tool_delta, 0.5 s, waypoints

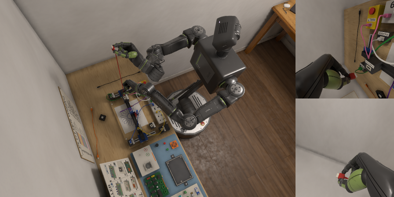R -120 767 557, -89 -42 -18, -20 0 98, 5, tips 16 32 125, 16 59 126, 7 45 65, -10 42 58, -22 41 53. L -115 1229 554, -71 65 -25, 21 -15 -97, 0, tips 15 -39 125, 16 -55 126, 6 -44 74, -10 -40 66, -22 -39 59. Base. Camera 1424, 3 92 38, 100 -3 0

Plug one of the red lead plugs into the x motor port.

R500499500500499499495t501508498i501493498m500500500l500500500 L501500500500500500501t501489496i502511497m500500497r500500497l501500497 B501500500
